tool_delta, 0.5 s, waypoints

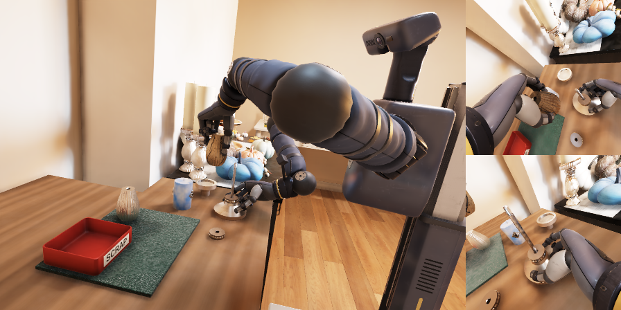R 41 369 798, -73 56 -38, -46 -1 89, 41, tips 18 8 125, 17 85 126, 6 44 67, -10 41 60, -22 40 54. L -22 183 744, 0 100 1, 56 1 -83, 47, tips 15 -15 125, 24 -76 126, 6 -77 125, -10 -43 56, -22 -42 51. Camera 397, 3 26 97, 99 -11 0

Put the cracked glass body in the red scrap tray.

R495500503500499501485t496506500i498493500m500500500r500500500l500500500 L315524560500500433485t502482497i499509499m500508498r500500500l500500500
